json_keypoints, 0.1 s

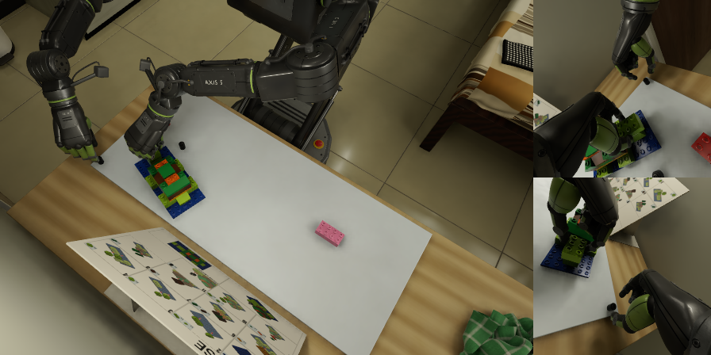R 644 -140 61, 0 0 -100, 61 79 0, 19, tips 15 23 124, 15 70 126, 6 44 74, -10 40 66, -22 39 59. L 567 -18 78, 0 1 -100, -96 28 0, 16, tips 15 -23 124, 15 -65 126, 7 -45 63, -10 -43 56, -22 -42 51. Base. Camera 808 480 877, -39 -25 -89, -58 81 3
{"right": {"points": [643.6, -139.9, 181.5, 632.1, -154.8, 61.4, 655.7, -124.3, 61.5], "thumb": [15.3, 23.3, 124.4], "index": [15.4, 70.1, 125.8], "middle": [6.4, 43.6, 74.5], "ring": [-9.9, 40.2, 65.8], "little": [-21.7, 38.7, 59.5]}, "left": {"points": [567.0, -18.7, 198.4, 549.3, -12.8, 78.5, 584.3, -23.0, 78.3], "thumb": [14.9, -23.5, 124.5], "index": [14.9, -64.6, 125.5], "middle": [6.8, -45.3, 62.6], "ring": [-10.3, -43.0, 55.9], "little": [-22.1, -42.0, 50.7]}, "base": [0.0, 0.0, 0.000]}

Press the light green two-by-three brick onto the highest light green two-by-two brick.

{"right": {"points": [643.9, -139.9, 181.2, 632.4, -155.0, 61.2, 655.9, -124.5, 61.3], "thumb": [15.2, 23.4, 124.3], "index": [15.3, 70.1, 125.8], "middle": [5.5, 43.7, 74.2], "ring": [-9.9, 40.2, 65.9], "little": [-21.4, 38.7, 59.6]}, "left": {"points": [569.3, -21.0, 197.2, 558.8, -17.0, 77.3, 579.2, -23.3, 77.2], "thumb": [16.4, -39.2, 121.1], "index": [17.0, -50.3, 121.4], "middle": [6.8, -45.3, 62.5], "ring": [-10.4, -43.3, 55.8], "little": [-21.4, -41.1, 51.2]}}
